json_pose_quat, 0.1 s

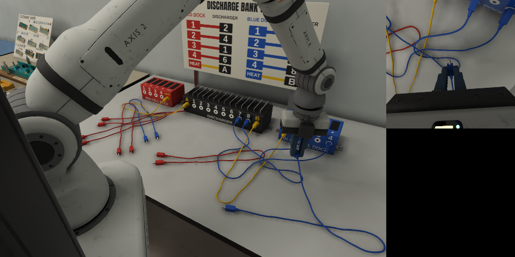R 193 -560 842, -1 1 -100, -36 -93 -1, 12. Base. Camera -309 -173 1316, 82 -15 -56, -21 -98 -4
{"arm": {"position": [0.193, -0.560, 0.842], "rotation": [0.006, -0.983, 0.183, 0.004], "gripper": 0.012}, "base": [0.000, 0.000, 0.000]}

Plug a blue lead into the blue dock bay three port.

{"arm": {"position": [0.218, -0.610, 0.842], "rotation": [0.003, -0.945, 0.327, 0.001], "gripper": 0.000}}
